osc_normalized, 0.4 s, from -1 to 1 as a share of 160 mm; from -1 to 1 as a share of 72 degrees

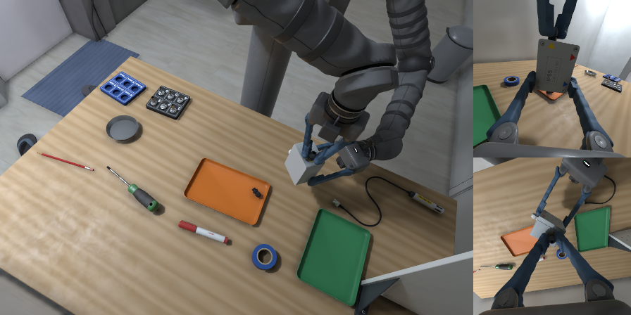R 494 -30 981, -1 1 -100, 63 77 0, 14. L 477 -8 882, 17 -98 0, -98 -17 0, 69. Camera 791 -312 1517, -49 16 -86, 16 98 10

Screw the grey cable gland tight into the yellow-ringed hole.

[0.001, -0.003, 0.001, 0.001, 0.008, -0.262, 0.84, 0.000, 0.000, 0.000, 0.000, 0.000, 0.000, 0.05]
